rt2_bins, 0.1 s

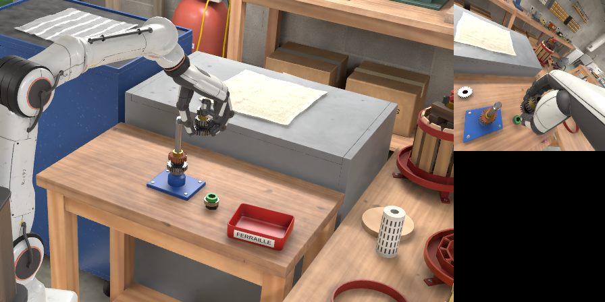R 566 -324 214, 0 1 -100, 46 -89 -1, 33, tips 21 41 176, 34 95 178, 9 96 177, -14 61 80, -31 59 72. Camera -1147 -523 1088, 88 7 -48, 11 -99 7

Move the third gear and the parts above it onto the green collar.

0 124 122 117 126 128 127 220 128 128 128 128 128 128 128 128 128 128 128 128 128 128 128
